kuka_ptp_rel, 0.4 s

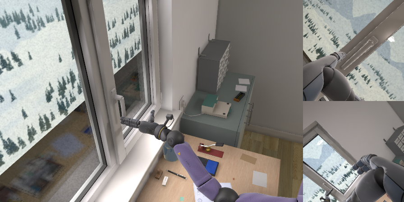R joints 91 40 -29 125 -108 70 -54, 402 -95 1465, 9 99 -7, 99 -10 -5, 83, tips 17 -11 104, 26 92 107, 7 92 107. L joints 68 43 -16 60 12 -32 113, 719 591 1291, 98 -20 0, -20 -98 0, 83, tips 17 11 104, 26 -130 84, 7 -130 84. Torso joints 380. Camera -132 911 1999, 75 -33 -58, -43 -90 -5

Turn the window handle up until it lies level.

L: PTP_REL {A1 3.76, A2 -3.06, A3 -1.10, A4 -6.59, A5 -0.96, A6 3.00, A7 -1.55}
L: SET_index({index_x 0.0, index_y 0.7, index_z 1.0})
L: SET_middle({middle_x 0.0, middle_y 0.7, middle_z 1.0})
